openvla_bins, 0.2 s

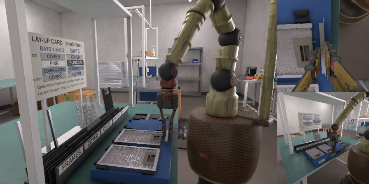R 132 184 830, 1 98 17, 98 3 -22, 9. Base. Camera 1152, -2 -98 -17

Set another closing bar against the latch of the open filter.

127 130 125 128 128 128 13 128 128 128
